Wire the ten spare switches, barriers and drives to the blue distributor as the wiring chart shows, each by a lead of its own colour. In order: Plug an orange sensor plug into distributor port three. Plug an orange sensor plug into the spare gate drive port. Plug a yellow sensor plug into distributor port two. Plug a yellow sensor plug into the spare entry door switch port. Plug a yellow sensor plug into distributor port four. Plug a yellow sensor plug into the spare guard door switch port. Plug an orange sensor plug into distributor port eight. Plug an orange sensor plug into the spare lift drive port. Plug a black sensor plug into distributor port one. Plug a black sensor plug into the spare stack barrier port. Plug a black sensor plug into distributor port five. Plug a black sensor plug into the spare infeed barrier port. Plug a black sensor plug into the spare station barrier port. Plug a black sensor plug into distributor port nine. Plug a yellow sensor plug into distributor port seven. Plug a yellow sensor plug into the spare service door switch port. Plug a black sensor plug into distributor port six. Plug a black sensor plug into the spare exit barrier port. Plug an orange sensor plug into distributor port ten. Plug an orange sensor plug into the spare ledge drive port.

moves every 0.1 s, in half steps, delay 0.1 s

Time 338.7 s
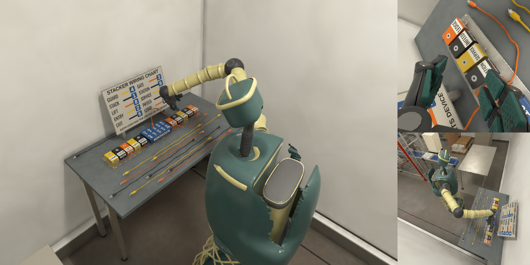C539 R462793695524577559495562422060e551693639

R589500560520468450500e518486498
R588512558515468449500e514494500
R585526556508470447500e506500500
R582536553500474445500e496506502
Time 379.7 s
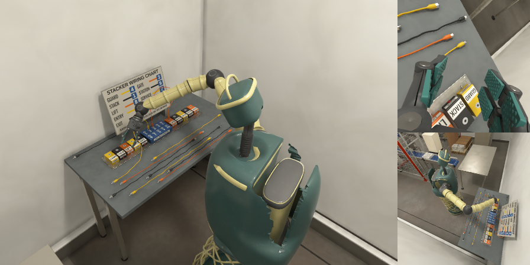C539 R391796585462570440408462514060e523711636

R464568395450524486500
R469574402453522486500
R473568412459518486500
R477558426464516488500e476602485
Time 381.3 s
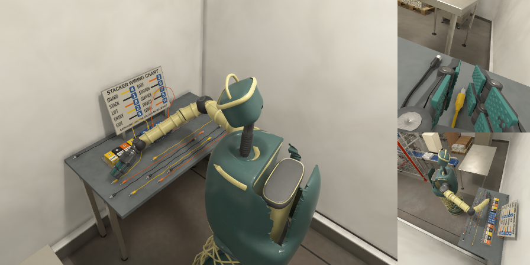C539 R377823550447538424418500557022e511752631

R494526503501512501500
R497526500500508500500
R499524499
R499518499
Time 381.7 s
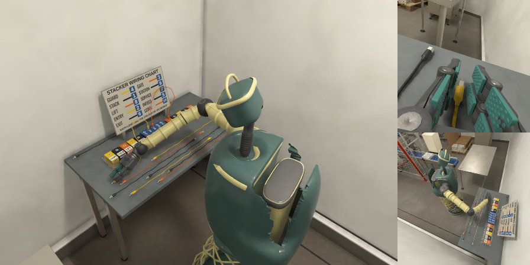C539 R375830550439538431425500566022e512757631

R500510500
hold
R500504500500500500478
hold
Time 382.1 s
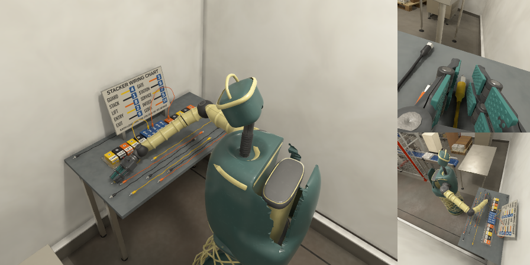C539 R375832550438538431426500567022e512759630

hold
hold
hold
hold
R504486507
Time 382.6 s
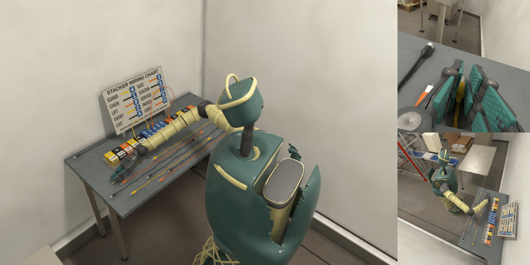C539 R375832550438537431425500567014e512760630

R513468515
R523440528
R529418536504496501500e535436527
R525406549514486500500e528406523
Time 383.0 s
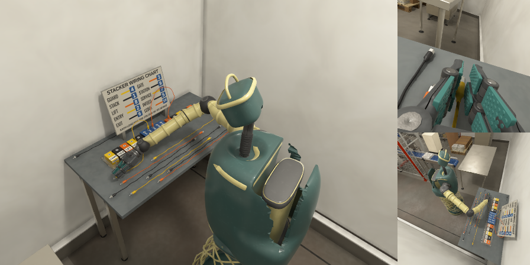C539 R379823555438538431426499567014e516754633

R517400555523476499500
R510396559530468498500
R506394561535464498500
R503392564541462497500e481372477
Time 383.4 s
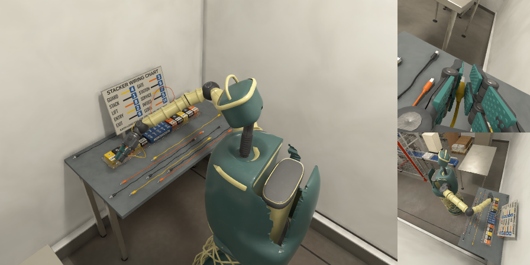C539 R383801567450550429415488551014e519730636

R503390566541460497500e481384471
R505388568541458497500e478394465
R505388568542458499500e479400461
R503386566544460497500e476410458
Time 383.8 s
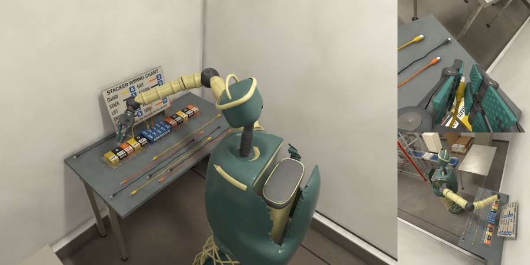C539 R384777582471571436404477518014e516705631

R503386566544460497500
R505388568541460497500
R503386569541460497500e475430451
R503386569542460499500e475434451
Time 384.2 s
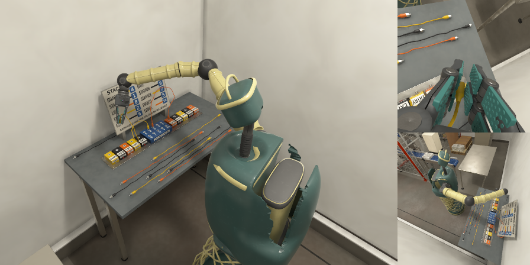C539 R385753597487588454404477482014e512687622

R505388568544460497500e476436450
R503406569545462502500e489442456
R502436571550466508500e506448470
R502468571551470515500e526456486
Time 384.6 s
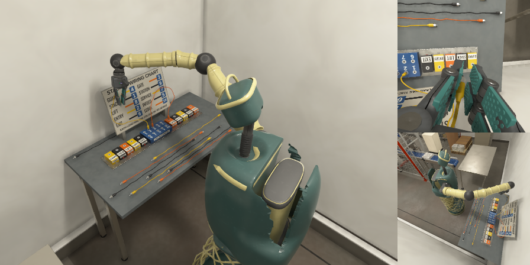C539 R386732612494598482415486450014e509674613

R503492569550472520500
R503522566549474524500
R503548564547476526500
R504580542535482519500e535502522
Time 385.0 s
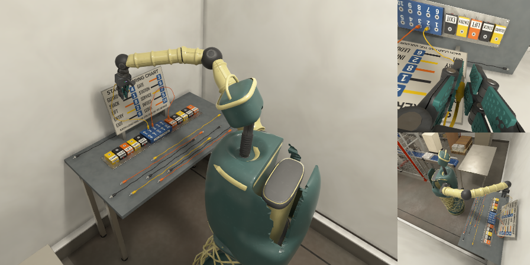C539 R386732625481597512427495432013e516666612

R506610514517492508500e509522522
R506628500506498503500e491532519
R505632494501498501500e485538516
R507628493e479540513
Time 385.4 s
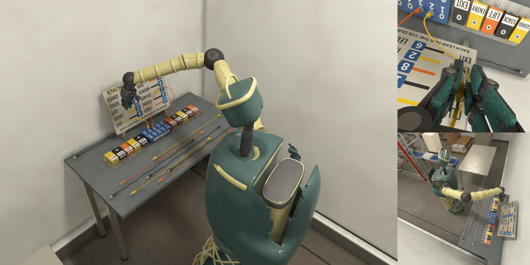C539 R387758631472592526433500426013e520669616

R508628491e475544512
R508628491e472546512
R507630493e469548509
R507618493e469546507
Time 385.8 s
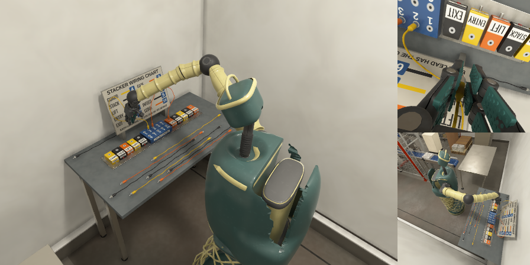C539 R389786629471592526433500426013e514679619

R507602493e472542504
R505576494e477536503
R503550497
R501526499
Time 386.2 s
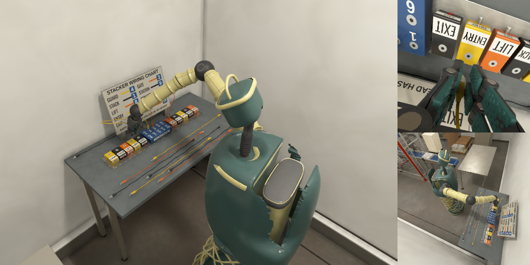C539 R390807628471592526433500426013e508688620

R501508499
hold
hold
hold
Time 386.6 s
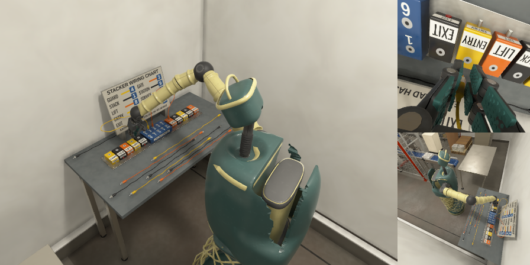C539 R390809628471592526433500426013e507690620

hold
hold
hold
hold
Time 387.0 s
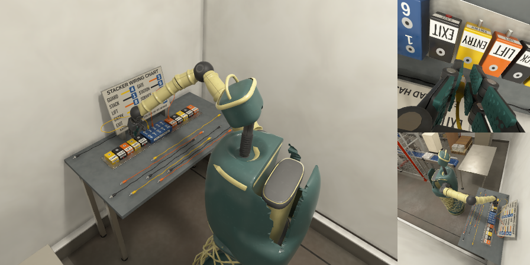C539 R390809628471592526433500426013e507690620

hold
hold
hold
R497520494
R493540490
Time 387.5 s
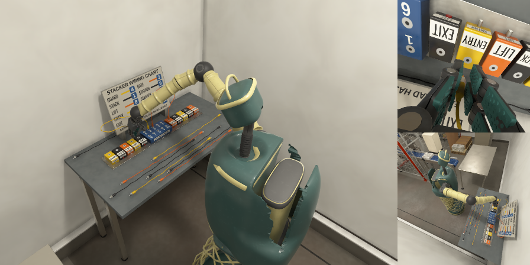C539 R390809628471592526433500426013e507690620

R494546492
R497536497e486522500
R501526499e494518503
R501518499e496512502
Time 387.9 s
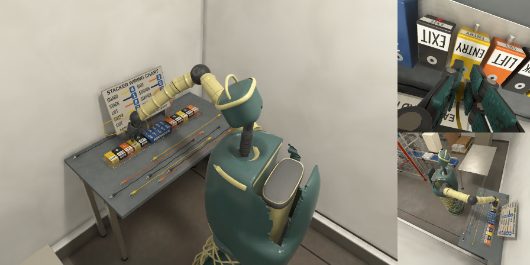C539 R389818627472592526433500426013e503694619

R500510497499500499500e496510502
R499506499496500496500
R500502500493500490500
R503500500488500486500
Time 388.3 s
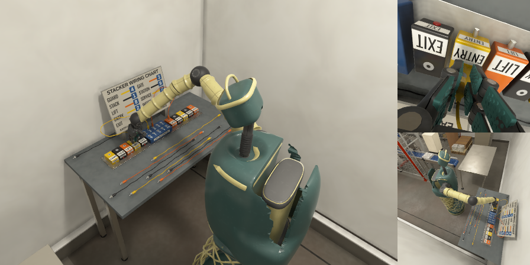C539 R389821627473593525433500426013e502697620

R501502499485500483500
R503504497484500482500
R503508497488500486500
R504514498
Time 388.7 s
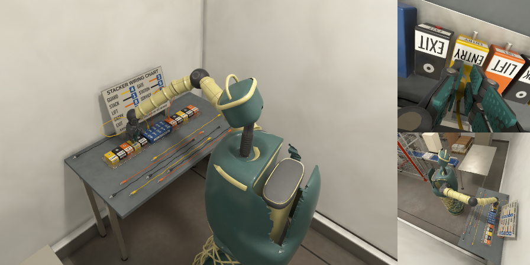C539 R389820627483597515433500426014e501702621

R503518500
R501518501
R500518503
R500522503
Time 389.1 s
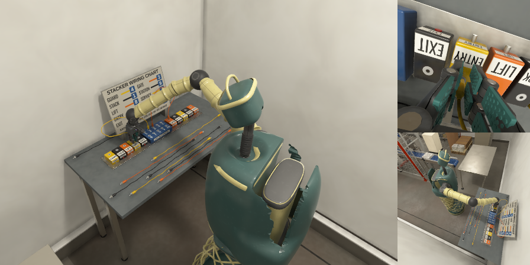C539 R390821627485598513433500426013e501703621

R500522503
hold
hold
hold
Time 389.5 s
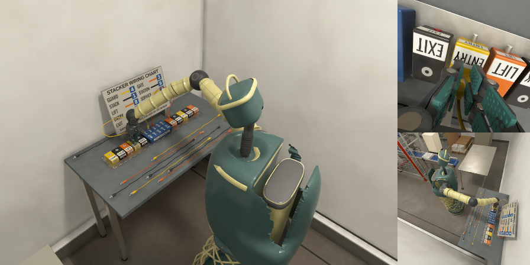C539 R389822627485598514433500426014e500704621

hold
R503506500
R503500500499500499510e506504505
R503500500499500499507
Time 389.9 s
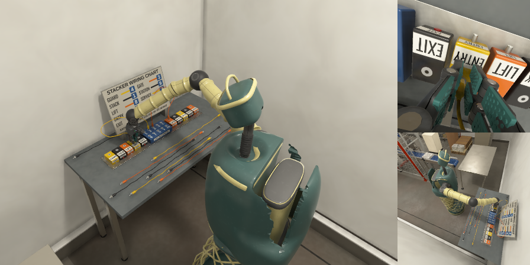C539 R389822627485598513433500426013e501704621

R503498500
hold
R499496499
R500482497
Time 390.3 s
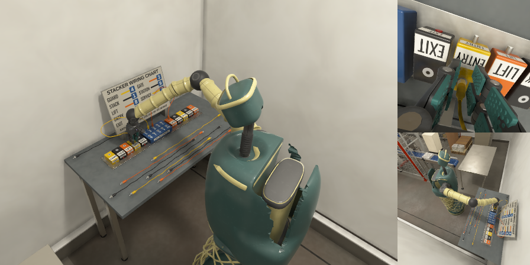C539 R390822627486598513433500426021e501704622

R503460497
R507432496e523462502
R514414500503498497539e530454503
R546418521507492487500e540448505
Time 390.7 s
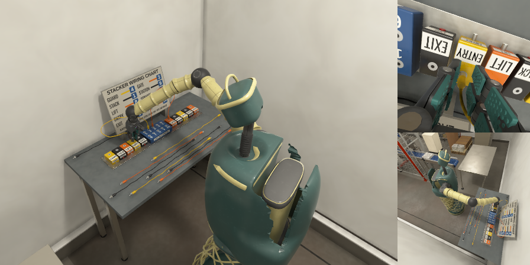C539 R390814627485598513433500426021e504699622

R576436544511488480500e547450509
R597460561515484476500e550458511
R605478569518480473500e547466511
R607488573518478470500e546470510
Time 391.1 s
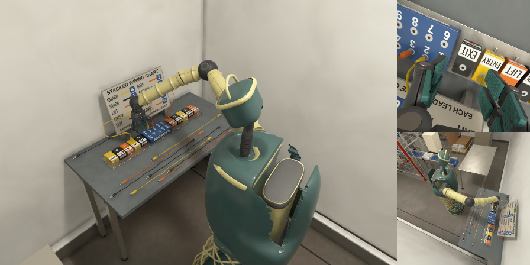C539 R405799635496598520441514421060e514688624

R607488573518480470500e543472507
R608486572519480468500e544472506
R608486572520480470500e543472504
R608486572519480471500e543472504
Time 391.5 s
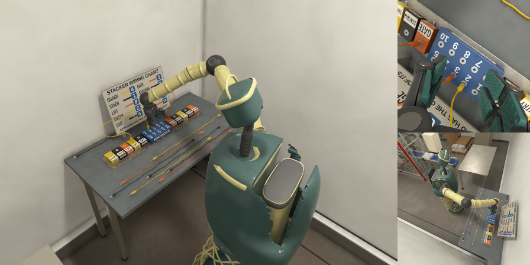C539 R428797651512593534460536416060e525682626

R608486572518480470500e541474503
R610486573519480468500e542474502
R610486573520478470500e541476500
R608488572519478468500e541478500
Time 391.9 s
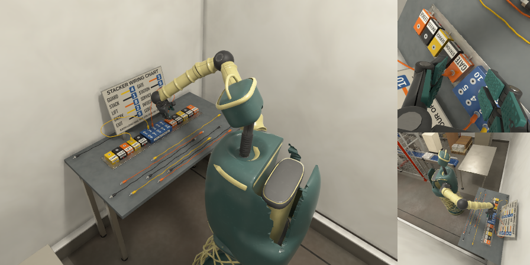C539 R452794668524584549482553417060e536676627

R607490570516480468500e540482502
R607496570513480468500e535488503
R608504572509480464500e530494503
R608516569505480460500e521504506
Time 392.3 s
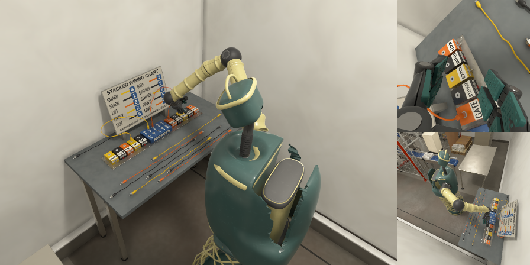C539 R472792682531573562505563423060e545672628

R605524569500482459500e513512510
R602534569496482455500e503518511
R601542568492484454500e495528514
R599548564487486452500e488536516
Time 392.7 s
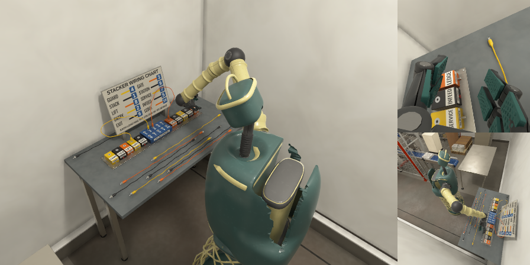C539 R498797700542560568539557427060e549674630

R599552564484486450500e481544518
R597554564484486450500e475550518
R594554561486486451500e474554519
R584548554486488457500e476552516
